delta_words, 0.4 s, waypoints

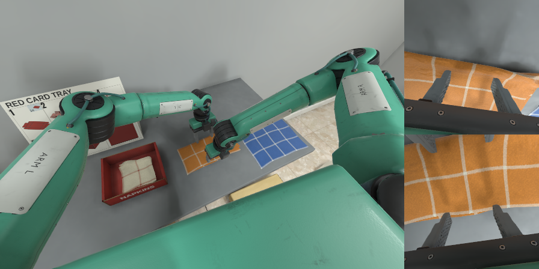R 62 624 353, -8 99 15, 88 0 47, 70. L 10 622 455, 9 98 -15, 89 -1 46, 68. Base. Head -19 53. Camera 1519, 0 80 60, 100 0 0

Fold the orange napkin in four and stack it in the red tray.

R right 2 down 21 away 2 L left 1 down 23 away 5 B500500500 E499500
